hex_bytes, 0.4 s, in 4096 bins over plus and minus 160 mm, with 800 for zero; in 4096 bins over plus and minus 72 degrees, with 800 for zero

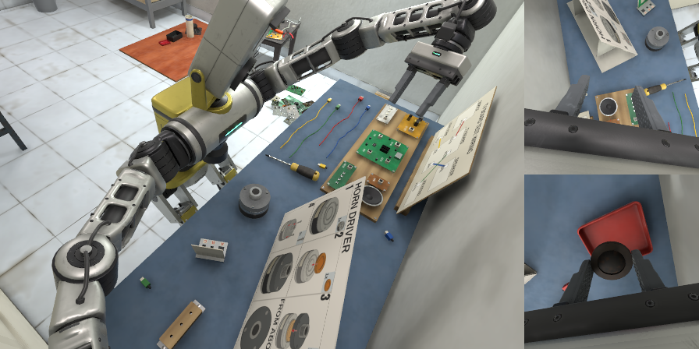R -111 651 -85, 0 100 0, -72 0 -70, 54. L 363 367 534, -39 82 -42, -52 19 83, 60. Base. Camera 1538, 8 77 64, 99 -10 0

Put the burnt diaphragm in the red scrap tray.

815899B4980080080089F800800800800800800744800800800
